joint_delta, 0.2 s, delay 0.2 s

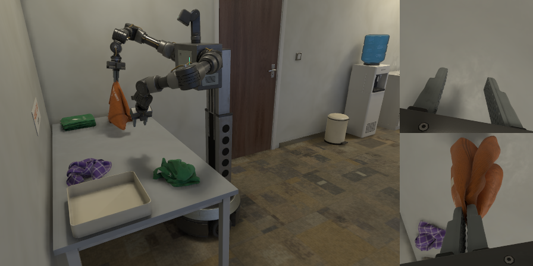R joints 122 33 -111 107 -70 17 61, 542 -217 1159, 16 12 -98, -96 -23 -18, 5. L joints 84 48 -99 105 -49 10 58, 510 188 970, 2 -57 -82, -100 -2 -2, 49. Torso joints 808. Base. Camera 840 1627 1454, -41 -84 -36, -89 45 -2

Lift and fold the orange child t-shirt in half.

R488432531502520504616497 L485528514504530534480500
